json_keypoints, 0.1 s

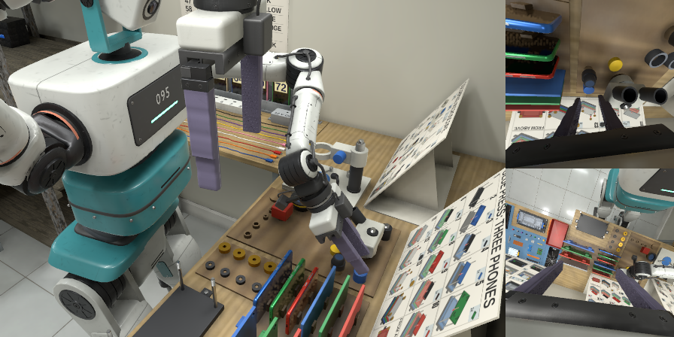R 383 -217 1256, 0 0 -100, 0 100 0, 128. L 562 36 868, 58 4 -82, -7 100 0, 42. Base. Camera 551 -603 1503, -29 78 -55, 94 33 -2
{"right": {"points": [383.4, -216.9, 1376.0, 383.4, -290.9, 1256.0, 383.4, -142.9, 1256.0]}, "left": {"points": [492.5, 31.3, 966.3, 559.3, 67.1, 868.2, 563.9, 5.3, 868.3]}, "base": [0.0, 0.0, 0.000]}

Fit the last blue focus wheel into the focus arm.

{"right": {"points": [383.3, -217.2, 1375.9, 383.2, -291.2, 1255.8, 383.2, -143.2, 1255.9]}, "left": {"points": [492.4, 33.0, 959.3, 559.6, 68.8, 861.5, 563.8, 6.5, 861.5]}, "base": [-0.1, 0.0, 0.000]}
